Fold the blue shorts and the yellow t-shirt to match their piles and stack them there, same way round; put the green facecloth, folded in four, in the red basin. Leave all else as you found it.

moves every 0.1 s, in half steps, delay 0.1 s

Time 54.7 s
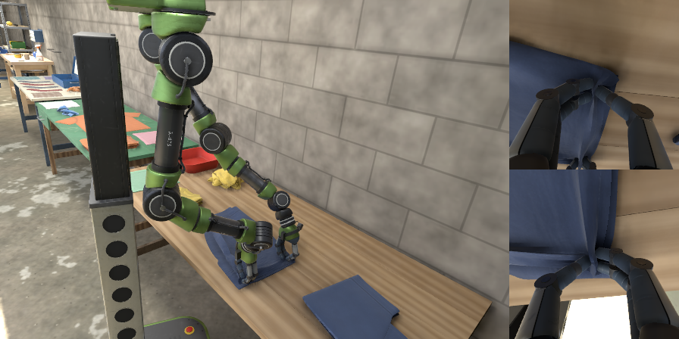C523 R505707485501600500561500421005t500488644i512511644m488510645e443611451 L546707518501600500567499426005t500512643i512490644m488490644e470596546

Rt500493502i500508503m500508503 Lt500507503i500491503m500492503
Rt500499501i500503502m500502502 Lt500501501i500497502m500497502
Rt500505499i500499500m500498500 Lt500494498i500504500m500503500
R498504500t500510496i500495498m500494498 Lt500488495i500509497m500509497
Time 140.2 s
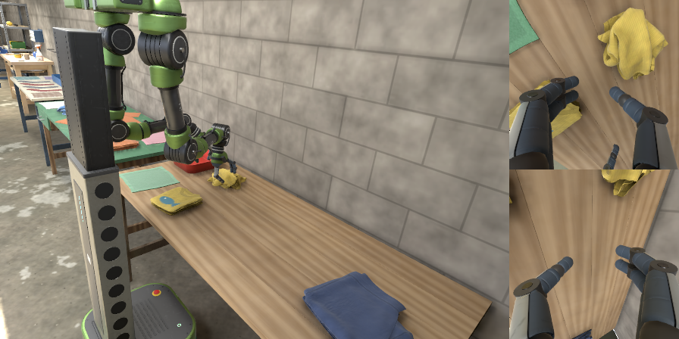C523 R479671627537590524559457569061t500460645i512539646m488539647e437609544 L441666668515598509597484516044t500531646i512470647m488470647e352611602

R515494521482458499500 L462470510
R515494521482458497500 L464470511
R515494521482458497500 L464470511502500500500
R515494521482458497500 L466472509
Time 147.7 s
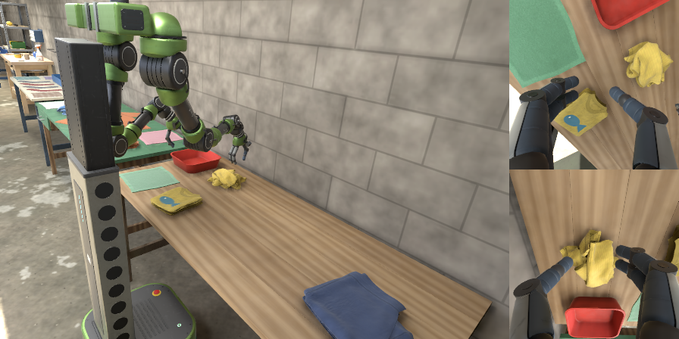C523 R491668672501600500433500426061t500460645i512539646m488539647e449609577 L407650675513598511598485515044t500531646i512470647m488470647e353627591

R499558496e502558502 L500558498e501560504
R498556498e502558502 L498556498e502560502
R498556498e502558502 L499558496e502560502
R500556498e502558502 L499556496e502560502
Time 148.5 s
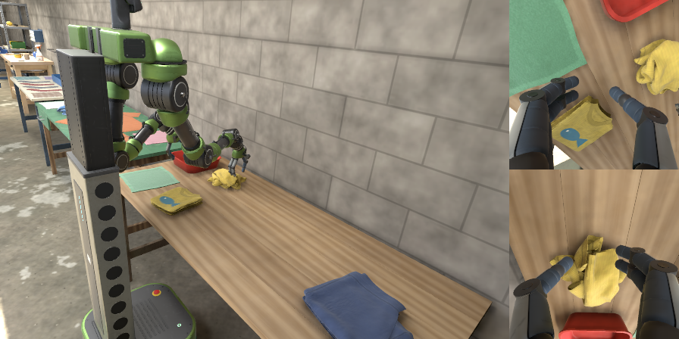C523 R491686672501600500433500426061t500460645i512539646m488539647e449628577 L407668675513598511598485515044t500531646i512470647m488470647e353645591

R498528498e502542502 L498530498e503544507
hold
hold
R501502496
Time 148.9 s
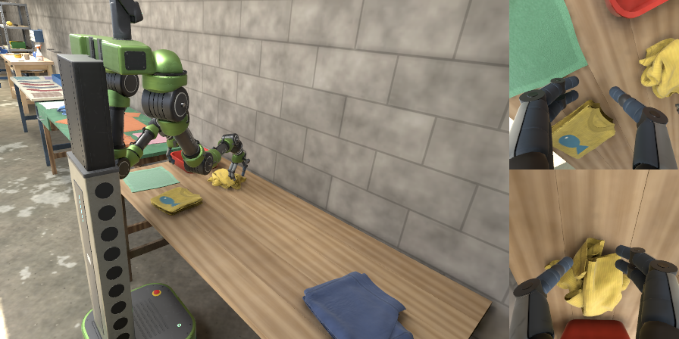C523 R491691672501600500433500426061t500460645i512539646m488539647e449635577 L407674676513598511598485515044t500531646i512470647m488470647e353653591

hold
hold
R499512496
R498522498500500502500
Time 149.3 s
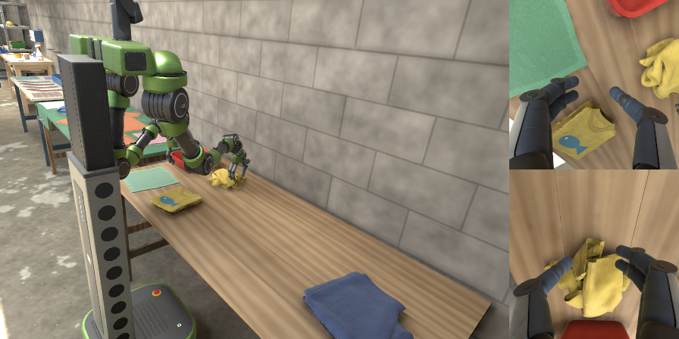C523 R491692672501600500433500426061t500460645i512539646m488539647e449635577 L407674676513598511598485515044t500531646i512470647m488470647e353653591

R499538496
R499546496
R499554496
R499556496
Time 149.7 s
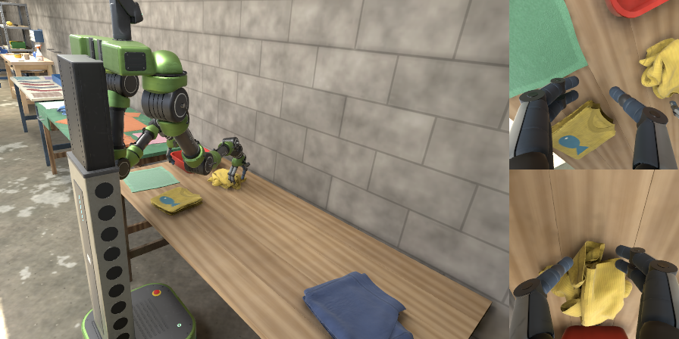C523 R491697672500600500433499426061t500460645i512539646m488539647e449635578 L407674676513598511598485515044t500531646i512470647m488470647e353653591

R499552496
R499544496
R498528498
hold
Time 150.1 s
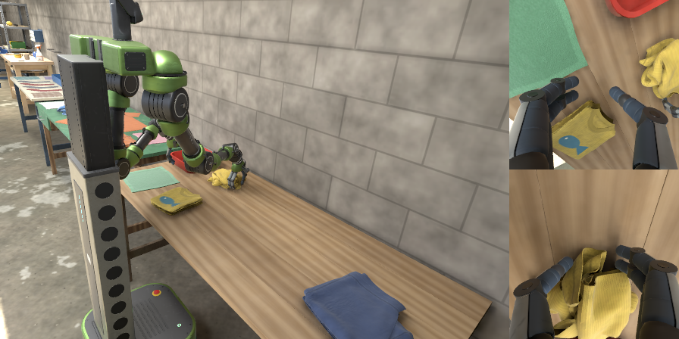C523 R491704671500600500433499426061t500460645i512539646m488539647e450635578 L407675676513598511598485515044t500531646i512470647m488470647e353653591

R498504498
hold
hold
R500500498
R500502498
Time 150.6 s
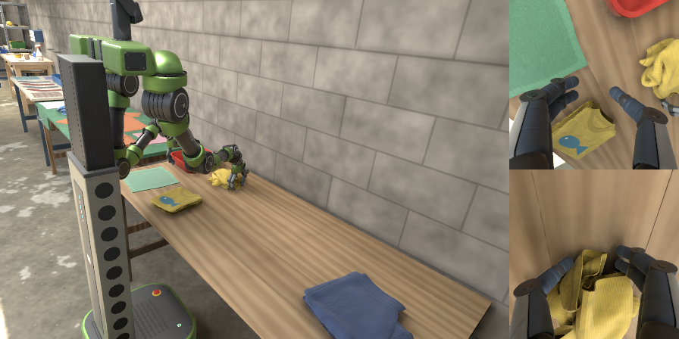C523 R491707671500600500433500426061t500460645i512539646m488539647e450634578 L407675676513598511598485515044t500531646i512470647m488470647e353653591

R500504498
R500506498
R500506498
R500506498
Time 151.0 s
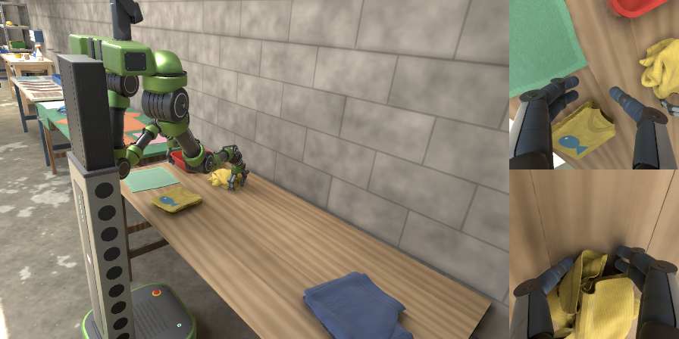C523 R491707671500600500433500426061t500460645i512539646m488539647e450634579 L407675676513598511598485515044t500531646i512470647m488470647e353653591

R498506498t500503500i500498500m500497500
R499508496t500510499i500493500m500492499
Rt500516498i500488499m500487499 L500498498
Rt500516497i500487498m500486498
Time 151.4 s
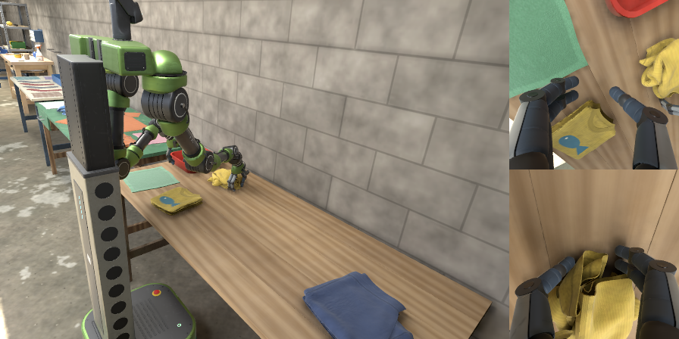C523 R491708671500600500433499426054t500465645i512537646m488536646e450634579 L407674675513598511598485515044t500531646i512470647m488470647e353653591

R500504498t500512498i500486499m500488499
Rt500505500
Rt500501500i500496500m500496500
Rt500495502i500502501m500503501
